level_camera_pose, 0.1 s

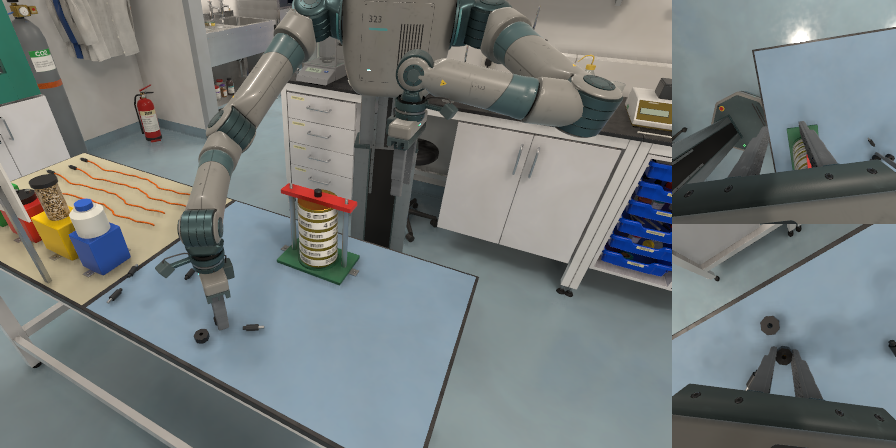R -255 696 607, 0 100 0, -45 0 89, 27. L 163 443 805, 0 100 0, -45 0 -89, 56. Base. Camera 712, 1 57 82, 100 -2 0
R436674402500600500455500589027 L541611451500600500455500411056 B500500500

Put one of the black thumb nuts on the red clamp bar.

R436672402500600500455500589000
